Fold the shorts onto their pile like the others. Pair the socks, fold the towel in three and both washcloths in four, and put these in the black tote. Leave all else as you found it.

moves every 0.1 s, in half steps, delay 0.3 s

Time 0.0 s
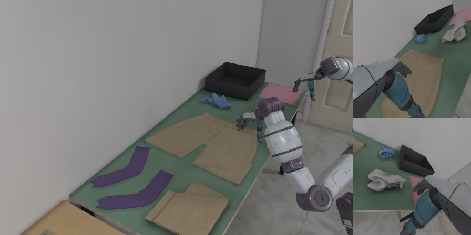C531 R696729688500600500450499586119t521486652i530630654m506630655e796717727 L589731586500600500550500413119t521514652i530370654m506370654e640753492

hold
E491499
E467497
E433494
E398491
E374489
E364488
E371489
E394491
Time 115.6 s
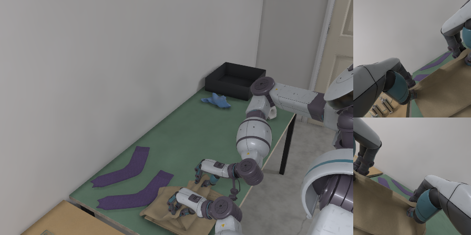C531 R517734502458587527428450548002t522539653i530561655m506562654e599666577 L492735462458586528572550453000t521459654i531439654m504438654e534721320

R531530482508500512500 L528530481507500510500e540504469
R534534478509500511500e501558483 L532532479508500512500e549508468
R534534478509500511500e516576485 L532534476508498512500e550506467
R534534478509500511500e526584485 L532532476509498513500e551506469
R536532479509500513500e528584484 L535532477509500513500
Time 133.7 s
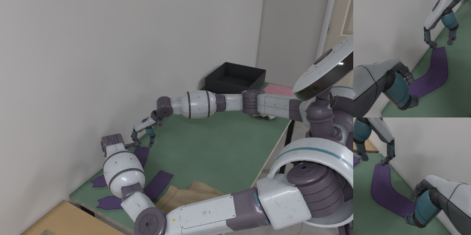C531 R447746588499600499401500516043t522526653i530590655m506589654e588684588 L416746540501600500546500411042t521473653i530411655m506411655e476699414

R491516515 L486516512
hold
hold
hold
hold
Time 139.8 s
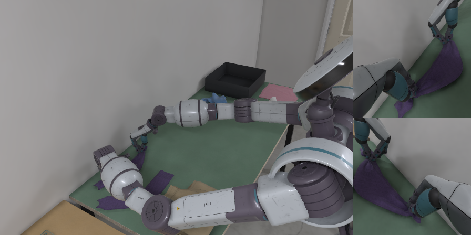C531 R440762597498600500402498517000t520554652i531561654m505557653e578691579 L406764545500600501547501412000t519452653i530443653m504439654e480702428

hold
hold
R500500500 L499498498
R502488499 L499488498
R502472496 L501472497
R506458494e514478517 L503460498
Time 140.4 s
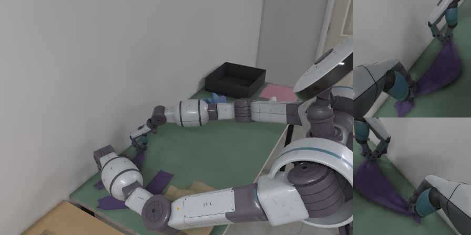C531 R440762597498600500402498517000t520555652i530562655m506558653e578691579 L406764545500600501547501412000t519452653i530443653m503439654e480702428

R509450492t506530485 L506454494
R511450488 L509452492
R512452485500504500500 L511454491500502500500e485484477
R513454484499506498500 L510454489500504500500
R518458476499506498500t502498501i499500499m500505501 L511456483499506498500
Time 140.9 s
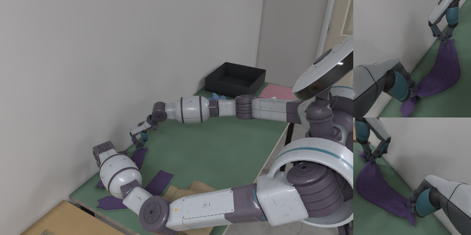C531 R441755596498600500402498517000t520555652i530562655m506558653e581687583 L406757544499600501547501412000t519451653i530443653m503438654e479700425

R522460471499506498500 L516458480499508498500
R527460468499508498500t502501500i499498499 L518460476499508498500
R529462467499508498500t502510496i500491496m499500499 L521460474499508498500
R529468467499506498500t502507497i500492497m499500500 L520464472499508498500
R526474466499504498500t501501498i500495498m499502500e519486514 L519470474497508499500
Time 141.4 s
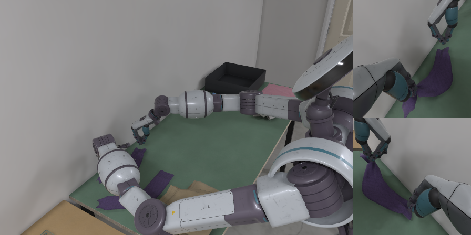C531 R445744591499600500402499522000t520554652i530565655m506560653e586684587 L409745541499600501544501410000t519451653i530443653m503438655e475697418

R522480471501504497500t501497500i499499500m499504502 L516478477
R517486479499504498500t500496500 L512484482499504498500
R511496488i500499500m499504502
R503500498t501498500i501500500
L500500500499500498500
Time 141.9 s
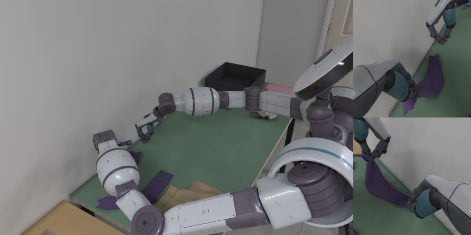C531 R452735583499600501404499527000t520554651i531565655m505561653e592681591 L413736535499600500538501408000t519451653i530443653m503438655e474695410

Rt501500500m501500500 L500500500
Rt502512496i499492497m501495498
Rt504525489i498484492m502491495
Rt505531485i498479489m501489494
Rt505527487i497482491
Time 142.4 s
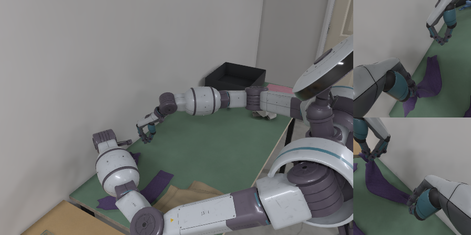C531 R453735582500600500404500528000t519551651i532565655m504565655e593681592 L414736534500600500537500407000t519451653i530443653m503438655e473695409

Rt504518491i499487494m501494497
Rt506511495i506490496m502496498
Rt504504498i505495499m502499500
Rt501495501i499502501m500501501
Rt500493502i499505502m500502501
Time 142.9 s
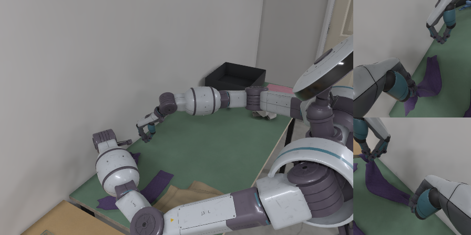C531 R453735582500600500404500528000t516556649i526564654m503563654e593681591 L414736534500600500537500407000t519451653i530443653m503438655e473695409

Rt500494501
Ri501502501m499501500
R496502501t500494502i500505501m500505501
R490502499t501481503i499518502m500517501
R482504498500498500500t501469502i499534501m500530501
